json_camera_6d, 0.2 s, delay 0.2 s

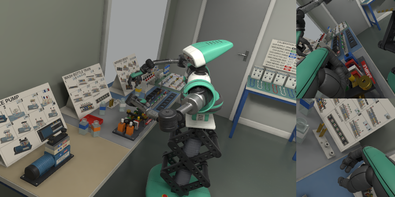R -117 -98 1948, -17 89 42, -98 -9 -20, 16, tips 15 31 125, 24 62 125, 6 62 125, -10 40 66, -21 39 59. L -35 90 1660, 5 74 67, -41 62 -66, 0, tips 21 -44 80, 17 -48 124, 6 -44 74, -10 -40 66, -22 -38 60. Base. Camera 882, 17 -89 -42
{"right": {"position": [-0.117, -0.098, 1.948], "rotation": [0.141, 0.447, -0.883, -0.975, -0.091, -0.202], "gripper": 0.016, "thumb": [0.015, 0.031, 0.125], "index": [0.024, 0.062, 0.125], "middle": [0.006, 0.062, 0.125], "ring": [-0.010, 0.040, 0.066], "little": [-0.021, 0.039, 0.059]}, "left": {"position": [-0.035, 0.090, 1.660], "rotation": [0.910, 0.243, -0.337, -0.413, 0.624, -0.664], "gripper": 0.000, "thumb": [0.021, -0.044, 0.080], "index": [0.017, -0.048, 0.124], "middle": [0.006, -0.044, 0.074], "ring": [-0.010, -0.040, 0.066], "little": [-0.022, -0.038, 0.060]}, "base": [0.000, 0.000, 0.000]}

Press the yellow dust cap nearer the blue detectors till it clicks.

{"right": {"position": [-0.119, -0.097, 1.948], "rotation": [0.142, 0.447, -0.884, -0.976, -0.088, -0.201], "gripper": 0.016, "thumb": [0.015, 0.031, 0.125], "index": [0.024, 0.062, 0.125], "middle": [0.006, 0.062, 0.125], "ring": [-0.010, 0.040, 0.066], "little": [-0.021, 0.040, 0.059]}, "left": {"position": [-0.052, 0.067, 1.640], "rotation": [0.952, 0.205, -0.228, -0.306, 0.609, -0.732], "gripper": 0.000, "thumb": [0.021, -0.044, 0.080], "index": [0.017, -0.045, 0.123], "middle": [0.006, -0.044, 0.075], "ring": [-0.010, -0.039, 0.066], "little": [-0.022, -0.038, 0.060]}, "base": [0.000, 0.000, 0.000]}
